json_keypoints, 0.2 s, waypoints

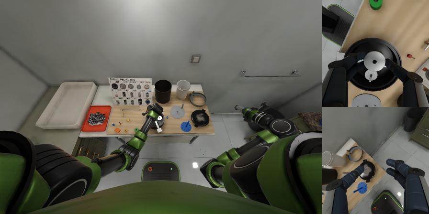R 424 -501 1242, 56 -26 -79, -63 -75 -20, 50, tips 0 -34 146, 12 33 147, -12 33 147. L 531 88 951, -8 12 -99, 89 46 -2, 39, tips 0 28 144, 12 -29 147, -12 -28 146. Base. Head 0 58. Camera 102 -2 1822, 53 0 -85, 0 -100 0
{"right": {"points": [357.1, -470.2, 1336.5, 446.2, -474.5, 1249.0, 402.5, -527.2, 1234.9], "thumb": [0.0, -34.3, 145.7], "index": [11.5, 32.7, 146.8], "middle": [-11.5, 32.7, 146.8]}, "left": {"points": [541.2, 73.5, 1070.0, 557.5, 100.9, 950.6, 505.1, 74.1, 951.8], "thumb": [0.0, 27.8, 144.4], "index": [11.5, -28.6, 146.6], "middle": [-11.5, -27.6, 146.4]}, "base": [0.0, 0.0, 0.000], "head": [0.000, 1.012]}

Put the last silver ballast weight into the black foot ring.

{"right": {"points": [357.1, -470.1, 1336.5, 446.3, -474.4, 1249.0, 402.4, -527.3, 1234.9], "thumb": [0.0, -34.3, 145.1], "index": [11.5, 33.4, 146.7], "middle": [-11.5, 33.4, 146.7]}, "left": {"points": [539.0, 79.4, 1066.3, 547.9, 102.6, 946.9, 508.4, 82.4, 948.3], "thumb": [0.0, 8.0, 138.1], "index": [11.5, -10.7, 141.6], "middle": [-11.5, -11.1, 141.8]}}
